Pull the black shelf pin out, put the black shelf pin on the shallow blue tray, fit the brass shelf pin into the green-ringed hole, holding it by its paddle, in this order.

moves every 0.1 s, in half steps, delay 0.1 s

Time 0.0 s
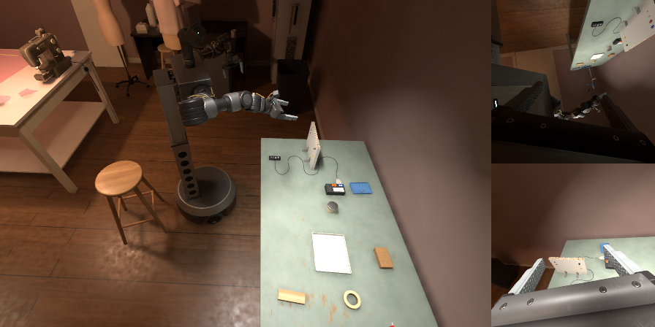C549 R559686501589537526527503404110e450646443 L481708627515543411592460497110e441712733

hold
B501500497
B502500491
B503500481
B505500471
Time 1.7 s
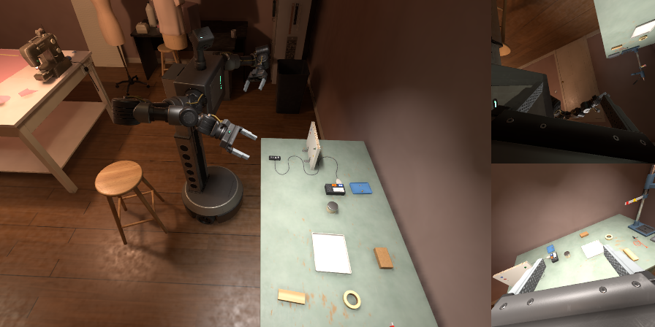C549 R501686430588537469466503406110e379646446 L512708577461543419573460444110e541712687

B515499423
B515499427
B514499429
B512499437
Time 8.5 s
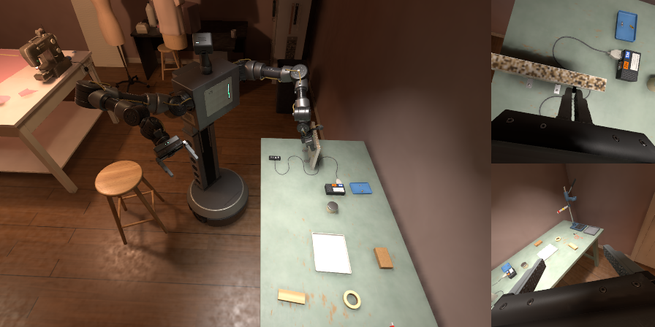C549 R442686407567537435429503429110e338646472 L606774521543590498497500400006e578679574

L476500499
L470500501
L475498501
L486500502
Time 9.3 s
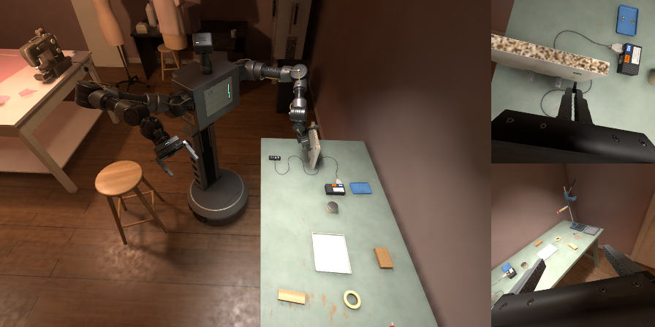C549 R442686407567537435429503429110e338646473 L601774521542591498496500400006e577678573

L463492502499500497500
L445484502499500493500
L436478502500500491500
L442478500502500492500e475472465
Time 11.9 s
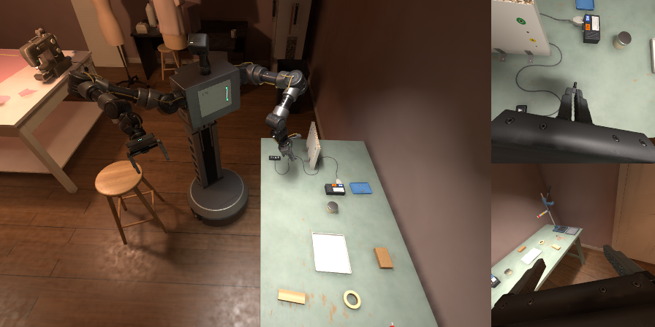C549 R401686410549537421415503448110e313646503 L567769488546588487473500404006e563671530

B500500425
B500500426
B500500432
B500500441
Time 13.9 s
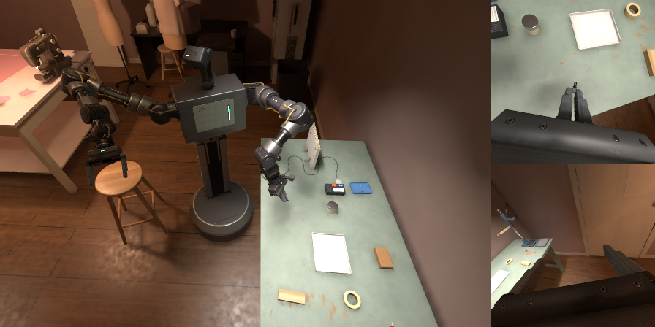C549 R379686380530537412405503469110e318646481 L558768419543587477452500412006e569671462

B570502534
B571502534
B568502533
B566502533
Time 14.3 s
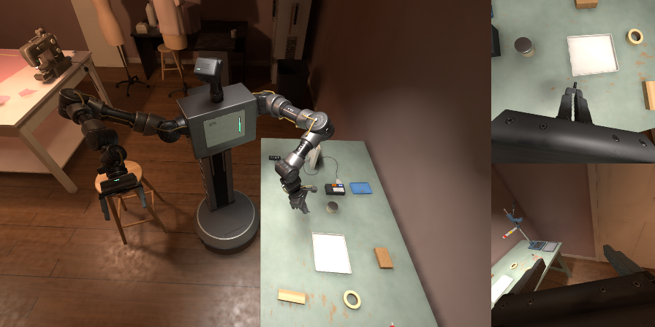C549 R409686346539537416409503459110e337646440 L583768403545587481462500408006e589671447

B562502531
B559502529
B554502526
B548501523
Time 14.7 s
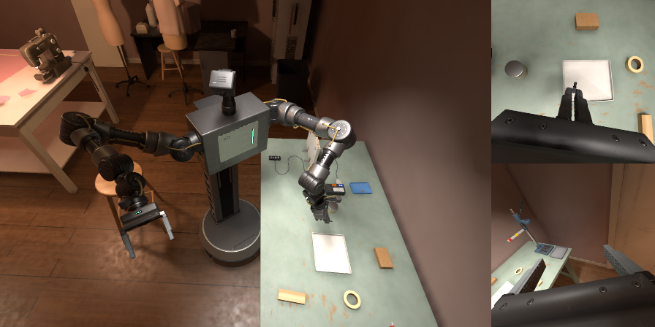C549 R438686319547537420413503451110e357646406 L606768392546587486471500404006e607671437

B540501518
R496498504 L497498501 B532501515
B524501512
B516501507
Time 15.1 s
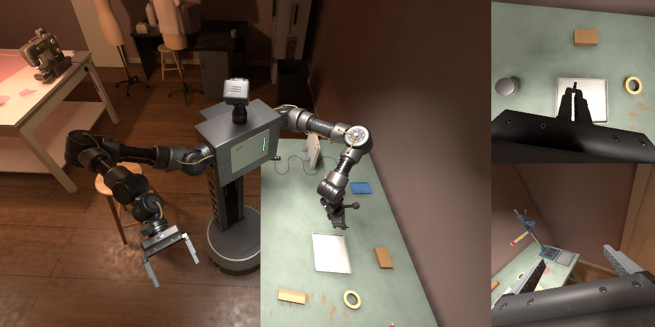C549 R458687303551537423416503446110e370646389 L621769385547588488476500403006e618671431

hold
R496498504
hold
hold
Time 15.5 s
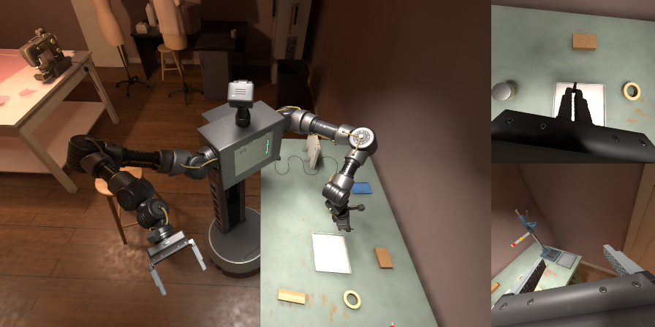C549 R460686301552537423416503445110e371646387 L623768384547587488477500403006e619671430

hold
hold
hold
hold
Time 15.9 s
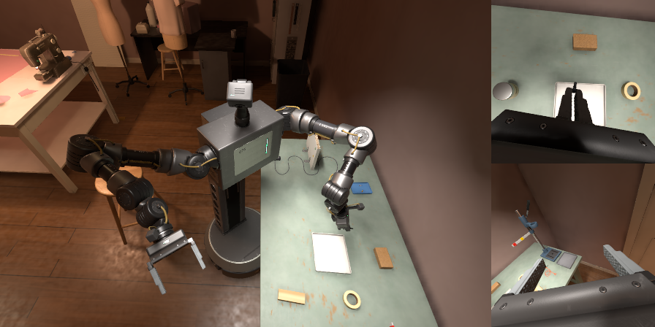C549 R460686301552537423416503445110e371646387 L623769384547587489477500403006e619671430

hold
L496494504496498504500
L495490511490494511500
L501486525484488519500
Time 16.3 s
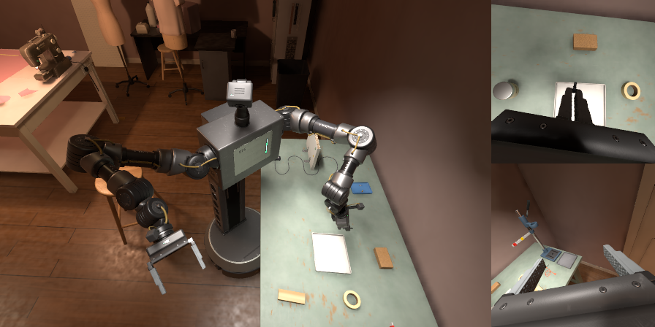C549 R460686301552537423416503445110e371646387 L622768385546588487478497403006e621670433

L510486543481484524500
L528490568478478527500
L545496588476474526500
L555502599478472521500
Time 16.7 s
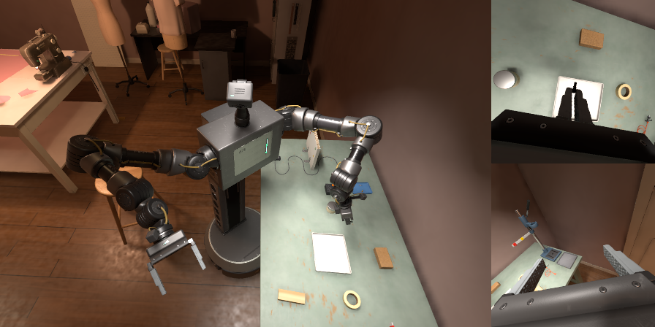C549 R460686301552537423417503445110e371646387 L626765396533592479493480402006e636670456

L561506602484470514500
L561510600489470508500e535518625
L561514598494470504500e524522613
L562516599497470501500e518536615
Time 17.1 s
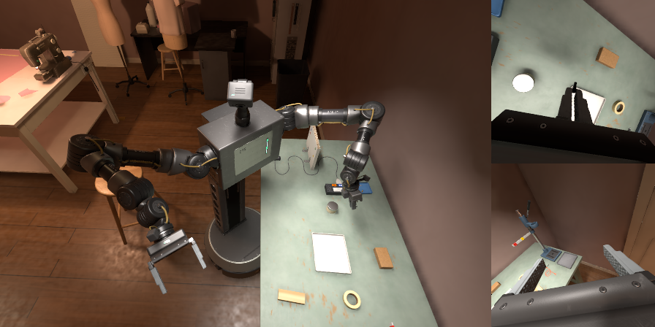C549 R460686301552537423417503445110e371646387 L639767417529592475516470406006e645674484

L566518600500470500500
L568520601500470500500
L567522599502470501500
L566526596503470504500
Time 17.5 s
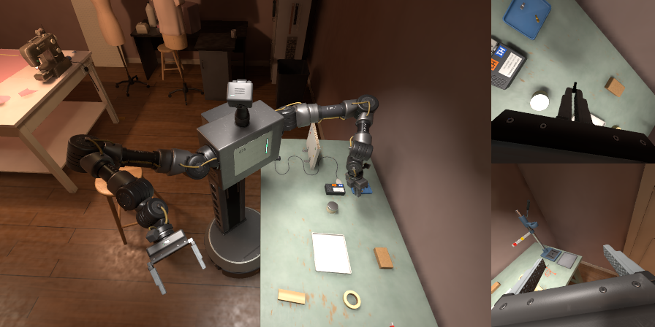C549 R460686301552537423417503445110e371646387 L652771438533592481537469412006e646681506

L567528594504470506500
L567532594504470511500
L566536596504468515500
L563542592505468521500
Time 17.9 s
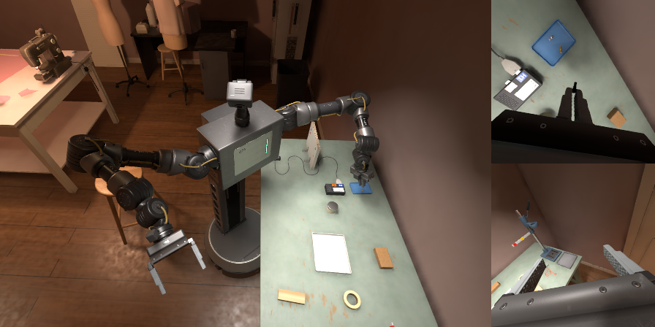C549 R460686301552537423417503445110e371646387 L666777458530595490557474422006e643687522

L559546583506470528500
L548548565507472530500
L537546547505476530500
L521538526504484522500
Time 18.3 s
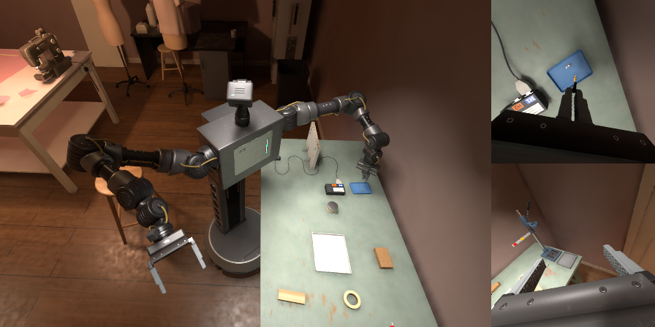C549 R460686301552537423417503445110e371646387 L678787474511599499576491436006e643690521

L509530513504488515500
L503516504501494507500
hold
hold
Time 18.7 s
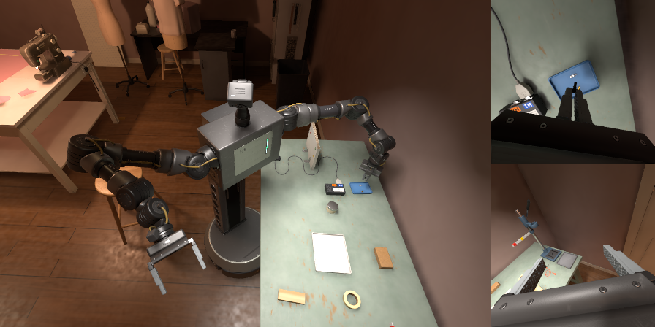C549 R460686301552537423416503445110e371646387 L680792477501600501581500441006e644692516

L499498502
hold
hold
hold
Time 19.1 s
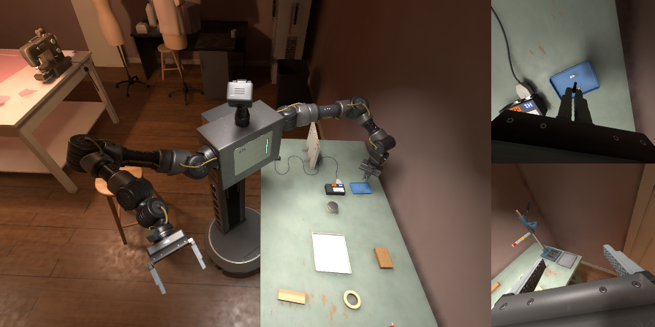C549 R460686301552537423416503445110e371646387 L680792477501600501581500441006e644692517

hold
hold
L503500499
hold
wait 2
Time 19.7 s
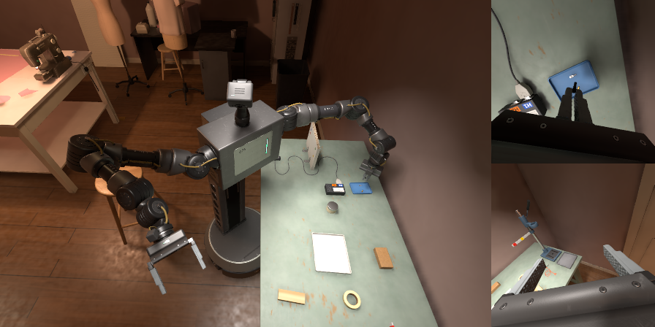C549 R460686301552537423416503445110e371646387 L680792477501600501581500441006e644692516

L508518497505502498500
L520538492510502494500
L530552486512504490500
L532556485512506490500
L526554488511504492500
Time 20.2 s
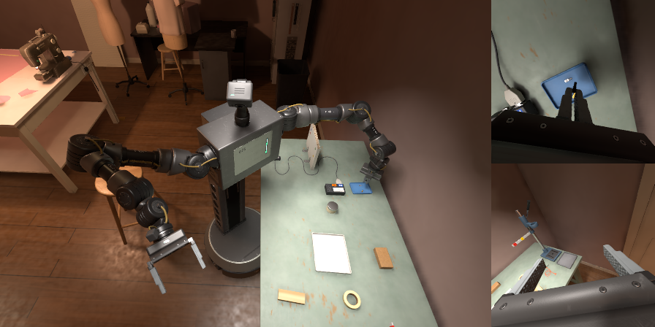C549 R460686301552537423416503445110e371646387 L685800475506600508579500439006e646697505

L519548494508502493500
L511536496504502496500
L503526499
L500516500
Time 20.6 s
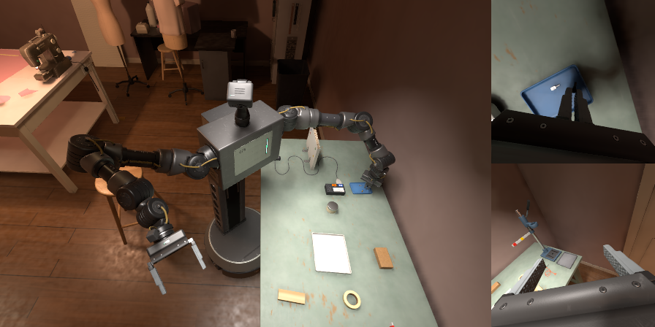C549 R460686301552537423416503445110e371646387 L688810474509599513578501438006e646703497

L500510500
L500506500
hold
L500506500
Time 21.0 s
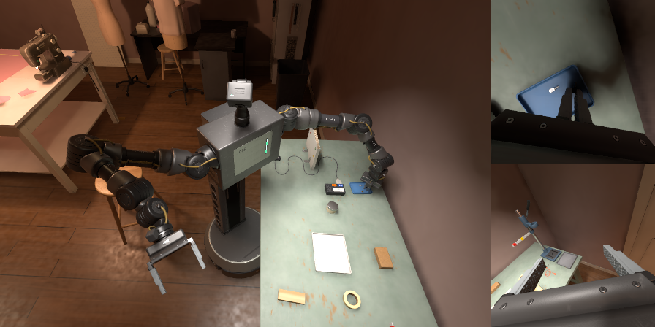C549 R460686301552537423416503445110e371646387 L688811474510599513578500438006e646703497

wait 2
L500502500
L500498500
hold
L500498500500500500510
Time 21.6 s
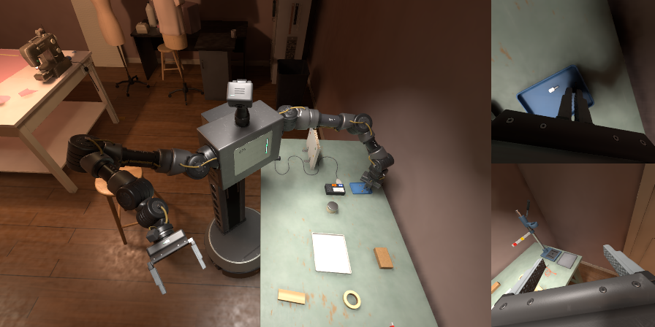C549 R460686301552537423416503445110e371646387 L688811474510599513578500438006e646703497

L500498500500500500508
hold
hold
L500498500
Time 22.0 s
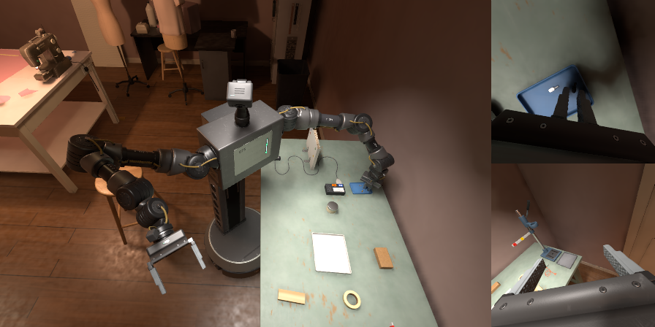C549 R460686301552537423416503445110e371646387 L688811474510599513578500438014e646703497

L498484499
L496472498496500503511
L482476491488500510500
L471488483481500515514
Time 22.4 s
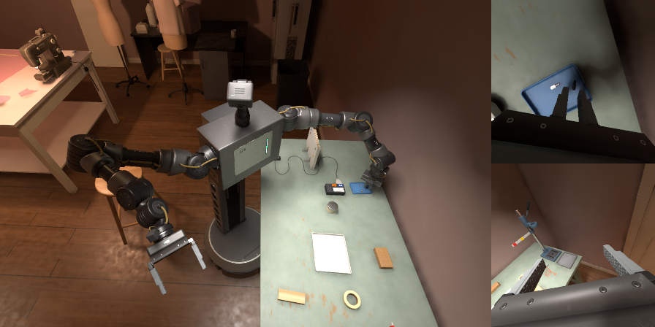C549 R460686301552537423416503445110e371646387 L687807473507599509578500438025e646700500

L471498483481500515500
L478502487485500512500
L488504492489500508500
L496502496
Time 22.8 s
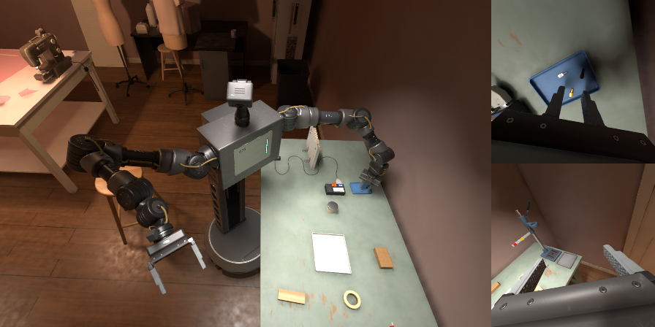C549 R460686301552537423416503445110e371646387 L682807470498600498578500438032e646700505

hold
hold
hold
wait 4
L498506499500496500481
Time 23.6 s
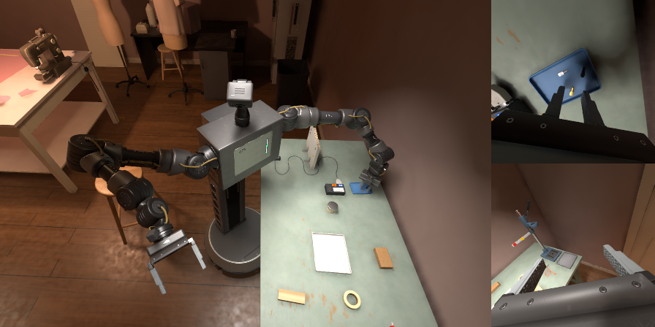C549 R460686301552537423416503445110e371646387 L682807470498600497578500438032e646701505

L496514500500494500500
L497516501
L500514500
L501510498
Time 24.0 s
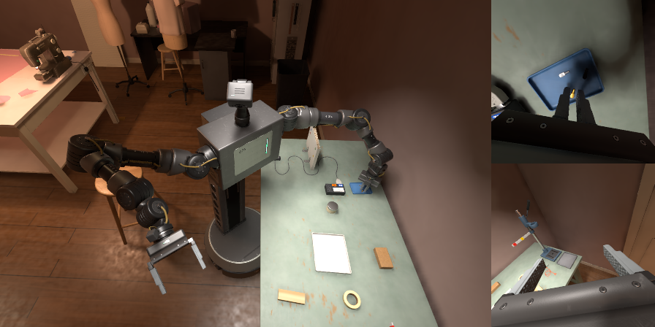C549 R460686301552537423416503445110e371646387 L681810470498600497580500440013e646702505

L500508500
L500504500
hold
hold
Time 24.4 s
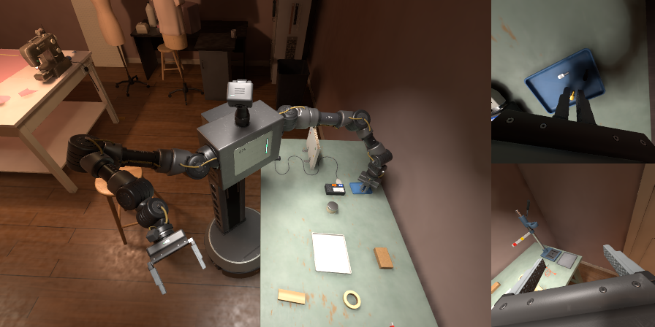C549 R460686301552537423416503445110e371646387 L681811470498600497580500440013e646703504

hold
hold
L500502500
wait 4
L500500500500500500487
hold
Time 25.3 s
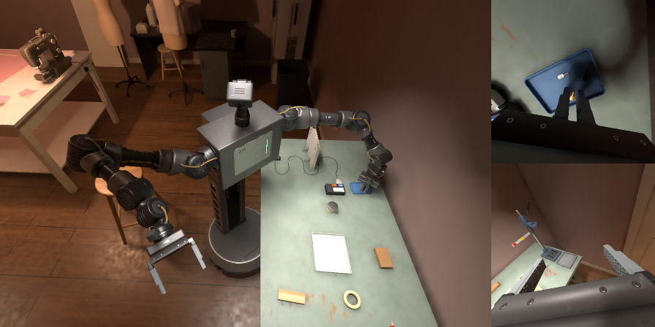C549 R460686301552537423416503445110e371646387 L681811470498600497580500440013e646703504

hold
hold
L497498501
L496494504
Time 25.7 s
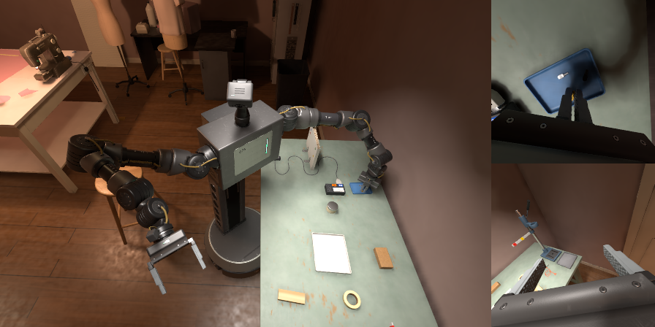C549 R460686301552537423416503445110e371646387 L681811470498600497580500440006e646703504

L494494513
L491496518
L491500518
L494504513
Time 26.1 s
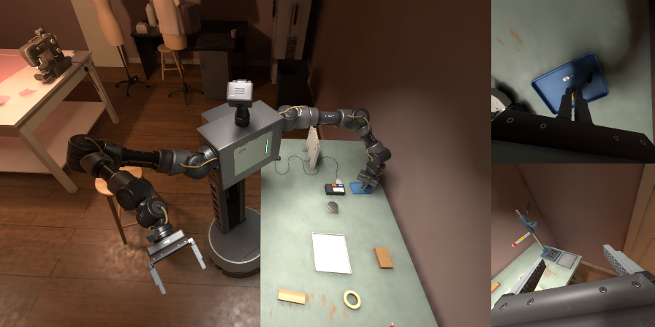C549 R460686301552537423416503445110e371646387 L680810473498600497580500440006e645702508

L496506507
hold
hold
hold
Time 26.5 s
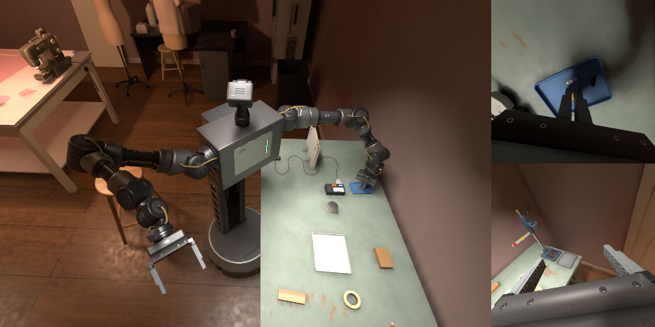C549 R460686301552537423416503445110e371646387 L679811474498600497580500440006e645702508

hold
hold
L500500500500500500510
L500500500500500500506
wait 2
L500492500
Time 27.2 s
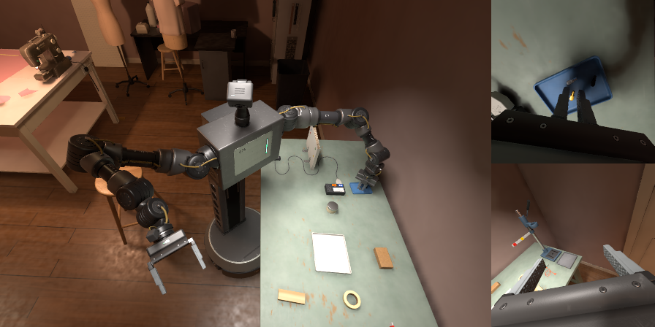C549 R460686301552537423416503445110e371646387 L679811474498600497580500440012e645702508

L500478500
L495472493500500500519
L486482484
L485492481
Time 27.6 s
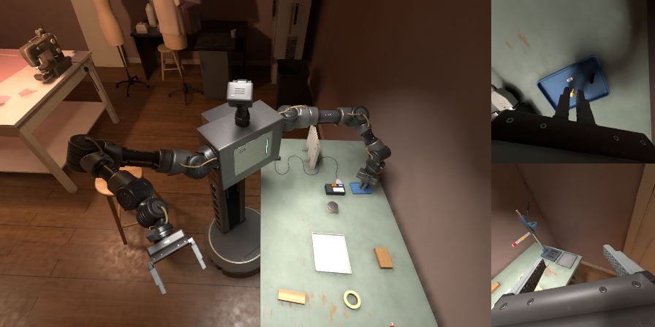C549 R460686301552537423416503445110e371646387 L678807473498600497580500440012e645700510

L492498489
hold
hold
L500500500
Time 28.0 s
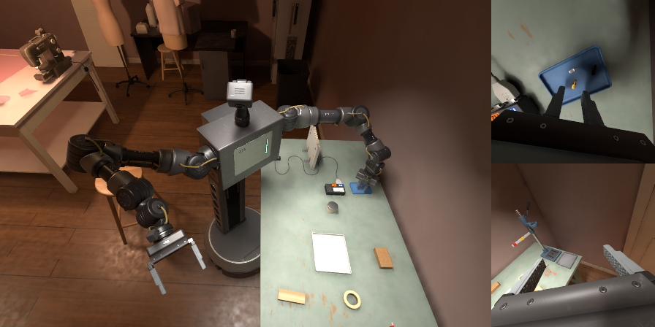C549 R460686301552537423416503445110e371646387 L677807471498600497580500440031e645700509

hold
hold
hold
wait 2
L498508499500502500486
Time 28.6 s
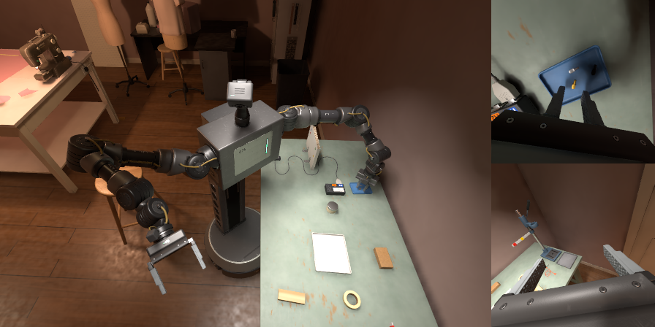C549 R460686301552537423416503445110e371646387 L677807471498600497580500440031e645700509

L498516499
L498516499
L500512500
L500510500
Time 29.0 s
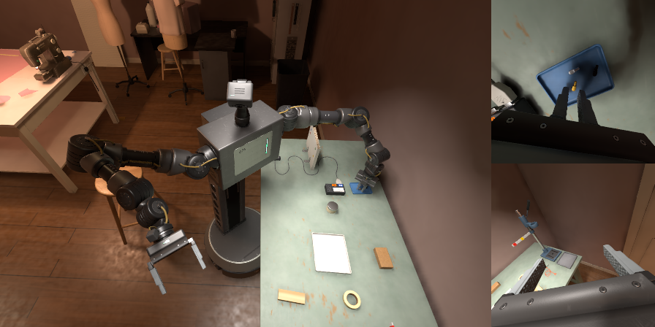C549 R460686301552537423416503445110e371646387 L677810470498600497579500439017e645702508

L500510500
hold
hold
hold
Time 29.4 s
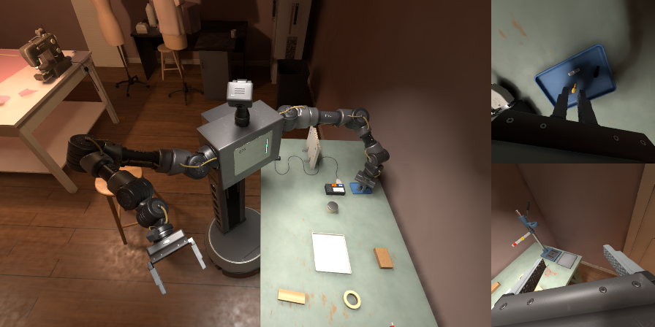C549 R460686301552537423416503445110e371646387 L677811470498600497579500439017e645702507

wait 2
L499500502500502500482
hold
L500500500
hold
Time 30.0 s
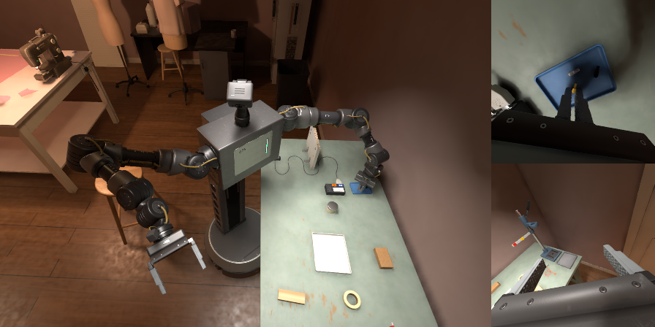C549 R460686301552537423416503445110e371646387 L677811471498600497579500438007e645702508

hold
hold
L500494500
L500484500
L500472500
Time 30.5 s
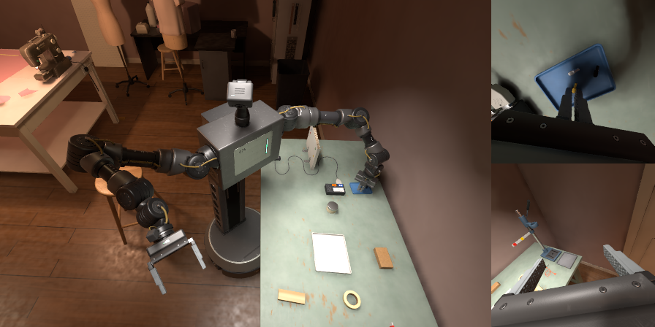C549 R460686301552537423416503445110e371646387 L677810470498600497579500438006e645702508

L500462500
L500466500
L500482500
hold
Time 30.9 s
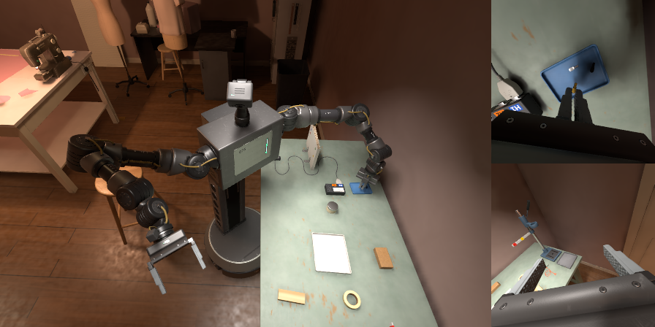C549 R460686301552537423416503445110e371646387 L677803471498600497579500438006e645698511

hold
hold
hold
L498480499
L498456499499498497500
